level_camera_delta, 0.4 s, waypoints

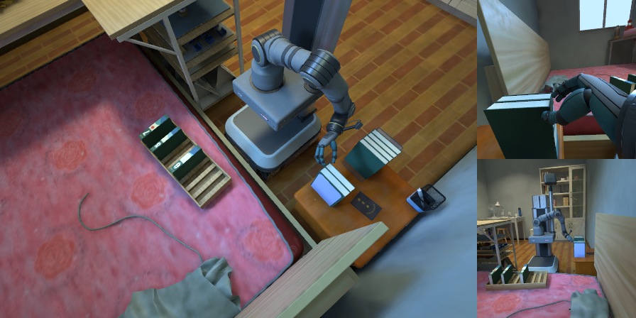R 276 868 352, 11 54 -83, -93 -24 -28, 32, tips 14 17 105, 18 61 105, 4 61 106. Base. Camera 1135, -7 92 40, 100 8 0

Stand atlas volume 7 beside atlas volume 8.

R463467501501505499499t499501500i500500500m499500500
